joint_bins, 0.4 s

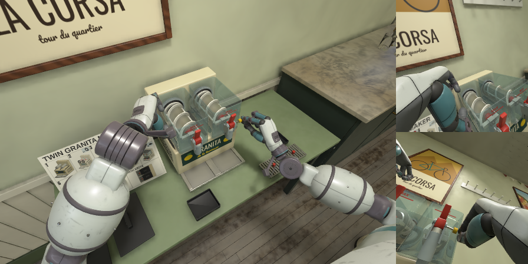R joints 10 52 -4 122 92 34 -41, 664 -372 272, 97 14 -22, 23 -12 97, 0, tips 21 49 153, 25 65 155, 9 54 90. L joints 77 27 -38 124 34 -77 52, 713 -45 406, 28 -45 -85, -89 20 -40, 28, tips 24 -24 133, 25 -92 135, 8 -54 92. Torso joints 434. Base. Camera 255 80 869, 58 -31 -75, -50 -86 -2

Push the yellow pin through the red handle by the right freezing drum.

129 126 126 129 128 128 126 0 127 126 128 127 129 128 128 128 126 128 128 128 128 128 128 128 61 128 128 128 128 128 128 128 128 128 128 128 128 128
